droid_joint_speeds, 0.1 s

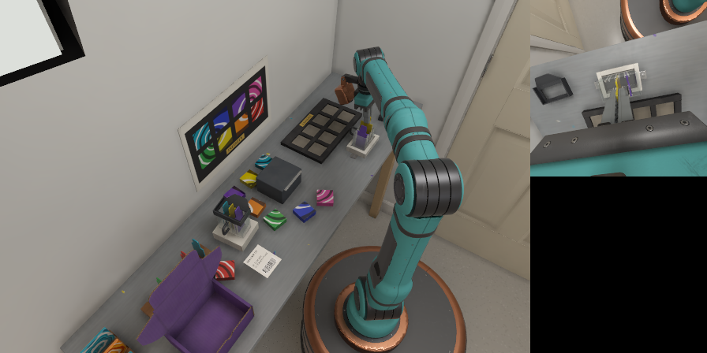R joints 108 -5 106 -6 84 -51, -121 -491 135, -8 12 -99, 83 56 0, 2. Base. Camera 519 373 1073, -18 -62 -77, -94 34 -5

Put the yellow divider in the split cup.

[0.00, 0.01, 0.09, 0.00, -0.10, 0.01, 1.00, 0.000, 0.000, 0.00]
